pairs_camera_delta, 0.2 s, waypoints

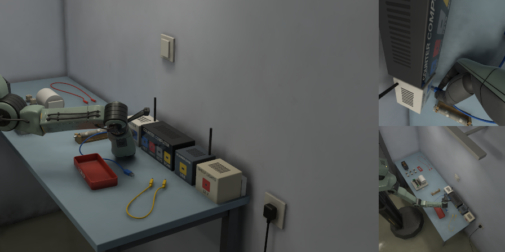R -225 39 1822, -14 -20 97, 12 97 21, 0, tips 23 42 149, 22 67 150, 8 54 75, -14 52 68. Base. Camera 747, 4 -93 -36

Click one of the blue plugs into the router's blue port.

position x=+1 y=+0 z=-1 rotation rx=+0.1 ry=+0.0 rz=-0.1 grip=+1 thumb thumb_x=+3 thumb_y=+20 thumb_z=-7 index index_x=+3 index_y=-20 index_z=-8 middle middle_x=+0 middle_y=+0 middle_z=-1 ring ring_x=+0 ring_y=+1 ring_z=-1 | base forward=+0 left=+0 turn_left=+0.0
